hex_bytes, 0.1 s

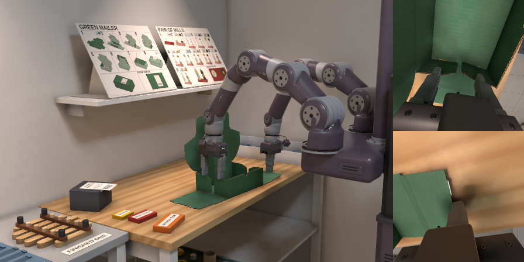R 321 552 2101, -5 100 -5, 65 7 75, 0. L 60 490 1804, -2 100 2, 77 3 -64, 66. Base. Camera 574, 0 18 98, 100 0 0

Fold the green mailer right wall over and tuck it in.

8067BD7988E582680AFFF800800800800800800496800800800
